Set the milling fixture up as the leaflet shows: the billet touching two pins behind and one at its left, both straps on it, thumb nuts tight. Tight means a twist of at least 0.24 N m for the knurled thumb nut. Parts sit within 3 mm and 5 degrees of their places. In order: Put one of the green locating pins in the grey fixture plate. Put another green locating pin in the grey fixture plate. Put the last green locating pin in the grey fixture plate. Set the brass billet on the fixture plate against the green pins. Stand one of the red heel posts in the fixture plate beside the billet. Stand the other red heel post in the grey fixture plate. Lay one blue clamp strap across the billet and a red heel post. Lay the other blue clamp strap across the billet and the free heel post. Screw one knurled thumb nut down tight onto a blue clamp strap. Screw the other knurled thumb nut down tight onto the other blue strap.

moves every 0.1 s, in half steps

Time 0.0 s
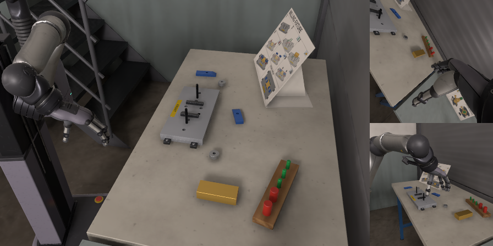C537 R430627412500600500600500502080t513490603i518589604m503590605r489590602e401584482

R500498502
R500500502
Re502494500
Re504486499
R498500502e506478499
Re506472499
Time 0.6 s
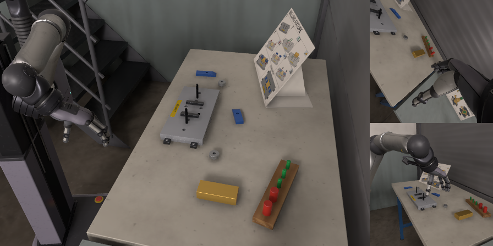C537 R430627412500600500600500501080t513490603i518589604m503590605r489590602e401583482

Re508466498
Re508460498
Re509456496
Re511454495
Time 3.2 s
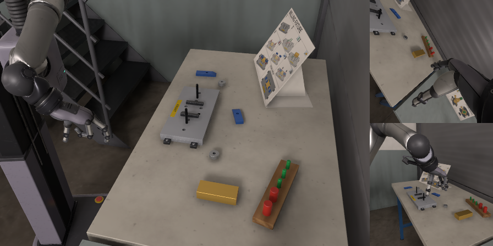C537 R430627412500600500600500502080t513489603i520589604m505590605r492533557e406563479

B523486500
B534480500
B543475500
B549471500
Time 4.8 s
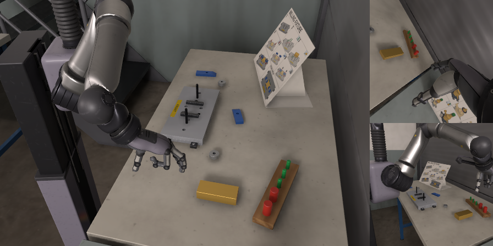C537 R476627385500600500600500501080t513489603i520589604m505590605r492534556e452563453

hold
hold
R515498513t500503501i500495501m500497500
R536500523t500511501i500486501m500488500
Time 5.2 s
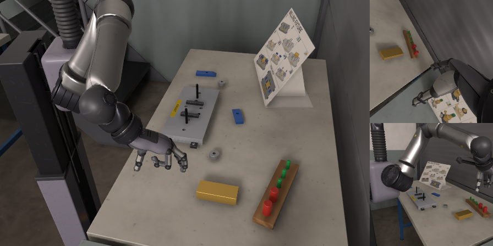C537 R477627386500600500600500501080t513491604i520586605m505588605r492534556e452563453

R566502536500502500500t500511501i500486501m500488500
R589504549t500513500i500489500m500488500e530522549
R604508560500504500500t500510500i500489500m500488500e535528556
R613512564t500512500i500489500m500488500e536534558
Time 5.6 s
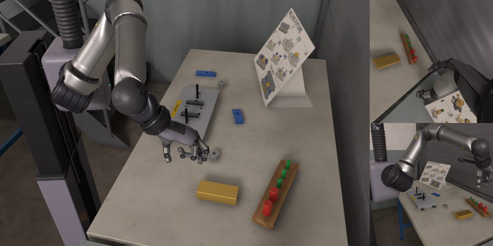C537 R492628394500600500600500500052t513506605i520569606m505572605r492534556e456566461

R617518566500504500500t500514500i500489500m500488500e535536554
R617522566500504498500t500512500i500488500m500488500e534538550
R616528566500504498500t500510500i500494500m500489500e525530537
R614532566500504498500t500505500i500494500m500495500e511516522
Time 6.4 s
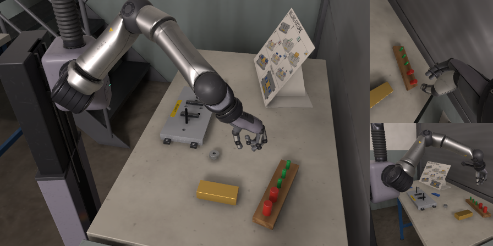C537 R529639415499600500600501496021t513522604i520554606m505555605r492534556e463573468

R604562558t500504499i500498499m500498499
R599570555500504498500t500500501i500502500m500501500
R592582551
R582592547500502498500r500500501
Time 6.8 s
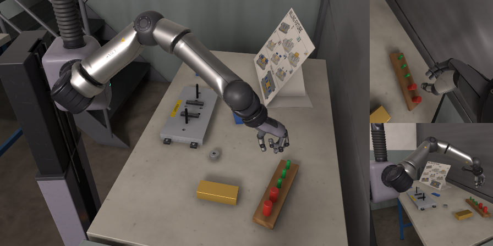C537 R549653425499600500600501494018t513524605i520555605m505554605r492534555e470581467

R568600538500502498500e546576496
R552600529e540574495
R533588519
R519574512
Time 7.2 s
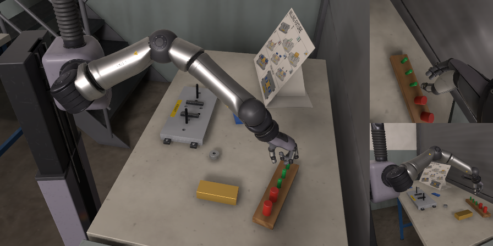C537 R558670430499600500600501493018t513524605i520555605m505555605r492534556e477594466

R508554506
R501538504
R498522502
hold
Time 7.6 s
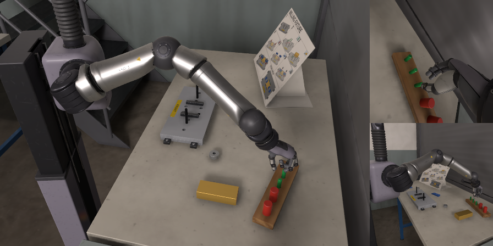C537 R558677431500600500600500493018t513524605i520555605m505555605r492534556e479598465

hold
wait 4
R497494503
hold
hold
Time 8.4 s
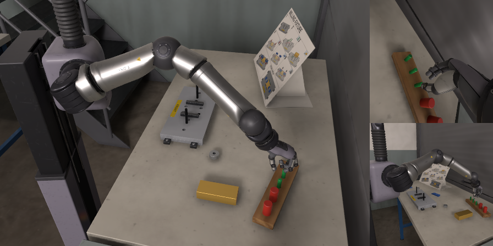C537 R558676431500600500600500493018t513524605i520555605m505555605r492534556e479598465

R497498503
hold
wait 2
R498506492
R499520486
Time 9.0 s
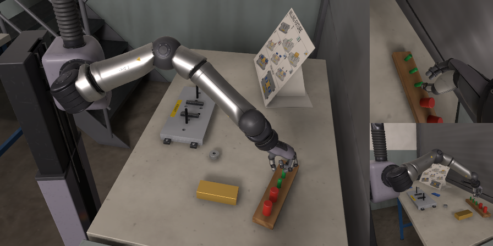C537 R558677430500600500600500493018t513524605i520555605m505555605r492534556e479598464

R499544486
R500562492
R499558496
R498540500t500506499i500497500m500496500
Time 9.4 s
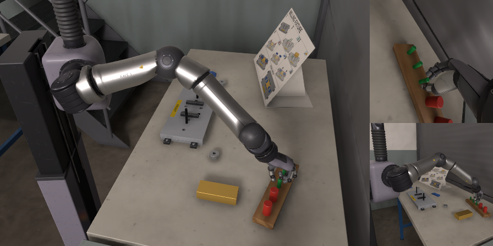C537 R558687428500600500600500493018t513524605i520555605m505555605r492534556e481603461

R498520500t500507499i500496500
Rm500495500e501510504
Rt500504500i500496500m500495500
Rt500503500i500496500m500495500
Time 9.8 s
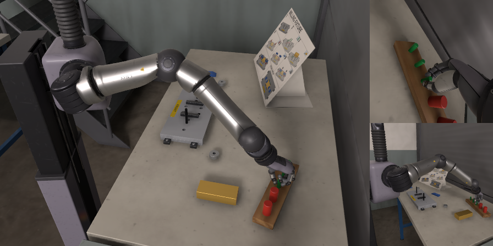C537 R558688428500600500600500493007t513530604i520551605m505549605r492534556e481605460

Rt500498500i500496500m500501500
Ri500495500m500501500
Rt500505499i500499500m500497499r500500499
Rt501512497i499497499m500493498r500500498
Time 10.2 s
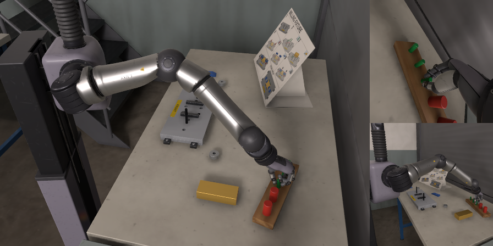C537 R558688428500600500600500493006t513529604i520548606m505549605r492534555e481605461

Rt501510497m500495498r500500497
Rt501509497i499496498m500494498
Rt501510497i499495498m499493497r500500498
Rt500511497r500500498
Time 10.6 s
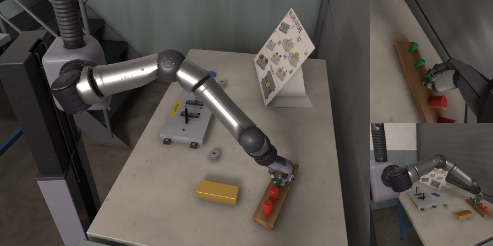C537 R558688428500600500600500493004t513531604i520548605m505548606r492534553e481605461

Rt500511496r500500498
Rr500500498
Rr500500498
hold
Rr500501498
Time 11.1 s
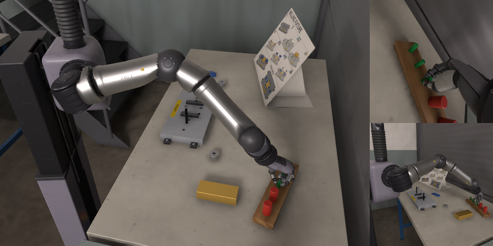C537 R558688428500600500600500493004t513531604i520548605m505548606r492534550e481605461

Re498490484
Re495480470
Rr500501499e492474457
Re492476455
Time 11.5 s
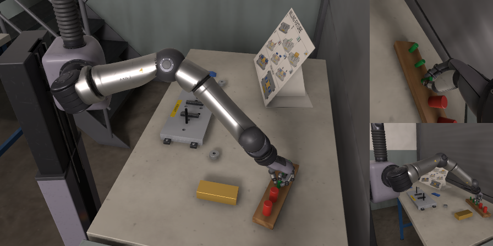C537 R558688428500600500600500493004t513531604i520548605m505548606r492535548e481603457

R498494502e490478457
R498478502t499510497r500501499e488474476
R497458503
R495446507
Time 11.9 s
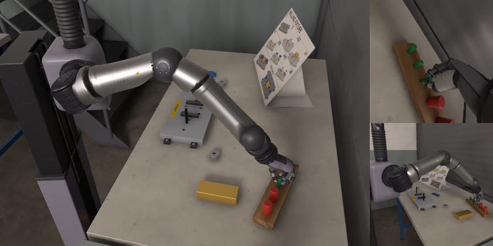C537 R559686428500600500600500493004t513531604i520548605m505548606r492536547e479599452

R489444517
R476448540
R460452567
R443460593t500511496m500493496
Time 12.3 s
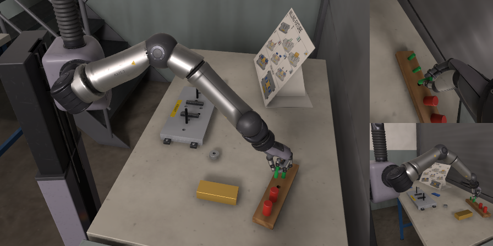C537 R555677434500600500600500493004t513531604i520548605m504548606r492536547e476590456

R435466609t500513495i499495498m500492496
R430474616t500514495i499494498
R428480617t500515494i499493497m500491495
R428486617
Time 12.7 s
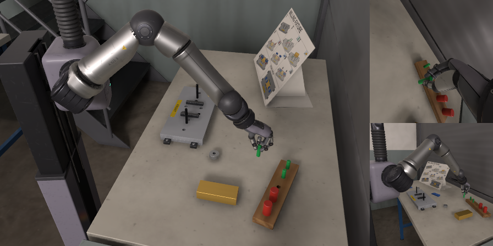C537 R544672452501600500600499493003t513532604i520547605m505548605r492536547e468577462

R428488617
R429490619i498495498e463462508
R427494619
R427496619
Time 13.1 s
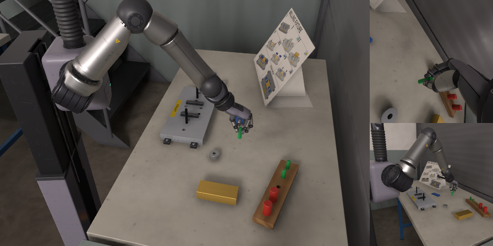C537 R534671470501600500600499493003t513532604i520547605m505548605r492536547e461570463

R429498619
R429500619500500500500e475488545
R429504619e485494532
R428504617e498502517
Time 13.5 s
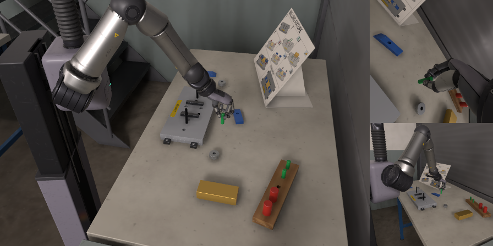C537 R521671490501600500600499493003t513532604i519547605m505548605r492536547e456568470

R430506616e507510513
R430510616e516518517
R432514614e523528521
R438518604e527532527
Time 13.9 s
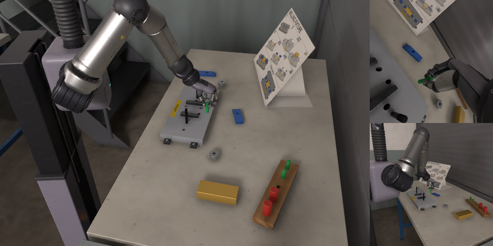C537 R509672510501600500600499492003t513532604i519547605m505548605r492536547e458570474

R446520588e530540522
R463524562e534542513
R478528538e535542502
R490530519e529534502
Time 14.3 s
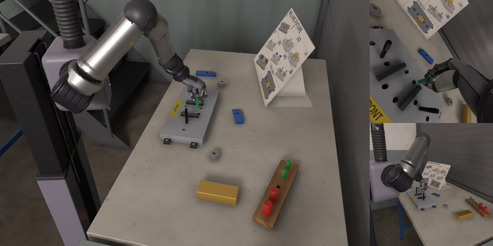C537 R500677524500600500600500492003t513532604i519547605m505548605r492536547e464577477

R495528507t499509497i500497499m500492496
R498520502
hold
Ri499497499
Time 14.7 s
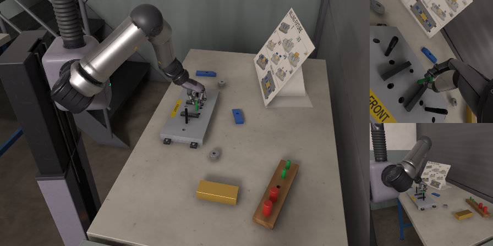C537 R500680525500600500600500493003t513532604i520547605m505548605r492536547e466581477

hold
Rt499511496
hold
Ri499496499
Rt499512496m500491496
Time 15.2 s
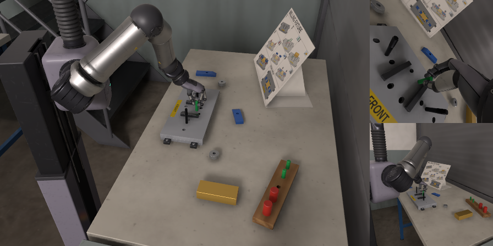C537 R500681525500600500600500493003t512532604i520548605m505548605r492536547e466581477

R500500498
Rt499512495i499496498
Rt499513495m499490495
hold
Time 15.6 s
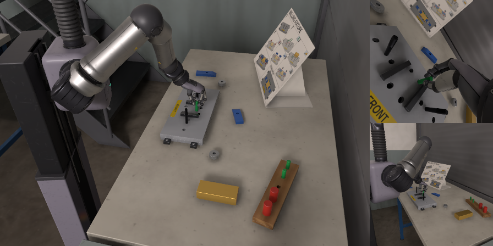C537 R500681525500600500600500493003t512532604i520547605m505549606r492536547e466581477

hold
R500500500t500513495
R502502500t500514495i499495499
R505506497m500489494
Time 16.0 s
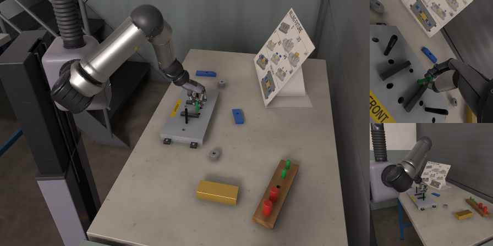C537 R500681525500600500600500493003t512532604i520547605m504548606r492536547e466581477

R507508496498500498500t500514494i499495498e510510498
R507510496e511514495
R507510496e511514495
R503512497e511514495
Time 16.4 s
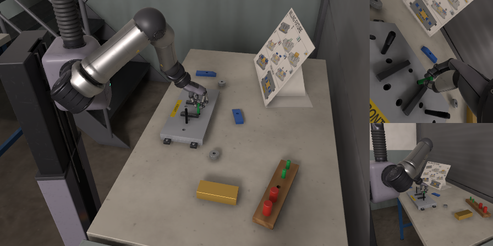C537 R502683524501600499600499493003t512532604i520547604m504548605r492536547e468583477

R502510500e513516493
R498512500e511516495
R498512500
R498514500
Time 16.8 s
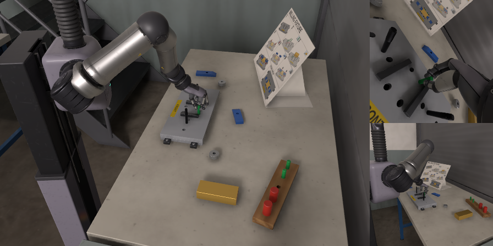C537 R502685524501600499600499493003t512532604i520547604m504548605r492536547e470585476

R498514502
R498514502
R498510502
hold
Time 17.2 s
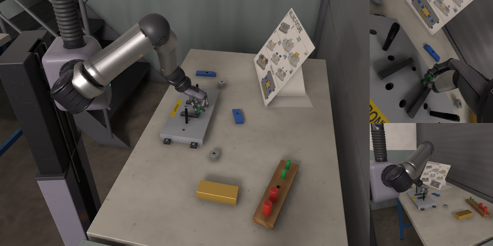C537 R502688524501600499600499492003t512532604i520547604m504548605r492536547e471587477

hold
R498502500t500513496i499496499m500490495
Rt500506498i499498499m500495498
Rt500499500i500501500m500501500
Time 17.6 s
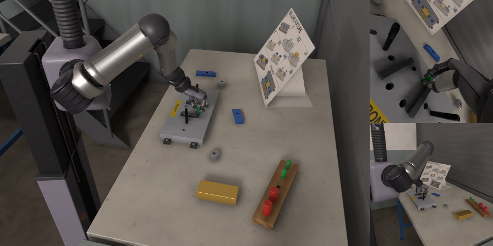C537 R502688524501600499600499493004t512532604i520547605m504548605r492536547e471587477

R500498500t500498500i500502500m500502500
R500482500500500502500t500497500i500503500m500503500
R500462498t500497500i500504500m500504500
R502446498t500495500i500505500m500505500r500499503
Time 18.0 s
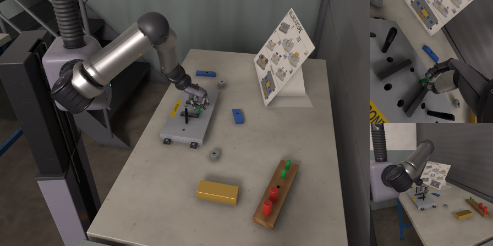C537 R502685524500600499600500493010t512529604i520550605m504551605r492536547e470585476

R504444491r500499504
R517450474m501502500r500499504
R534460451t500498500i500501501r500499505
R554470424r500499504
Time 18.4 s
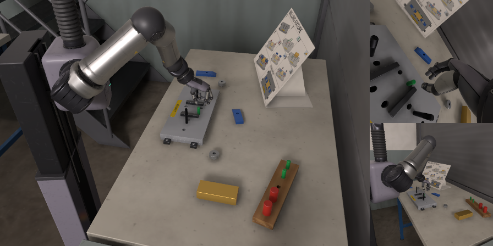C537 R506676519500600499600500492018t512524604i520555605m505555605r492534553e468580470

R568476404r500499503
R574482393500502500500r500500502
R577486388r500500501
R577488388
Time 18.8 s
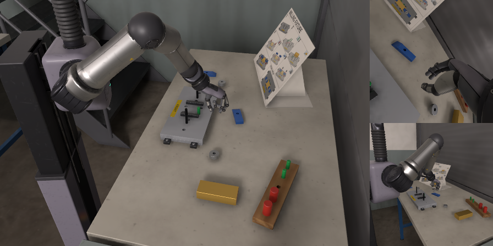C537 R519673501500600500600500492018t512524604i520555606m505555605r492534555e468578456

R579490388
R579492388500500500500
R579496388
R579498388
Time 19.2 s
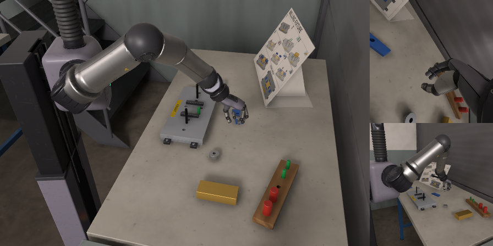C537 R533672481500600500600500492018t512524604i520555606m505555605r492534555e468580443

R577500388
R577502388
R577504388
R579506388
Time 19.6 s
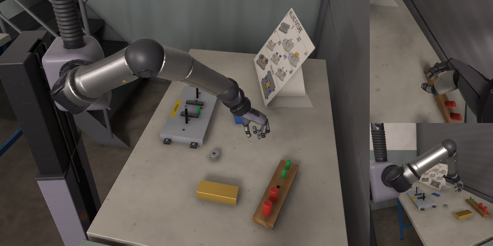C537 R545673465499600500600501492018t512524604i520555606m505555605r492534555e469586434

R579508390
R575512395
R566514403
R554516422
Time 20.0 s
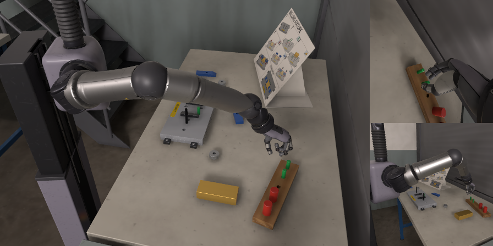C537 R560675445499600500600501492018t512524604i520555606m505555605r492534555e471597427

R540518442
R525520464
R514522480
R505514493500502498500
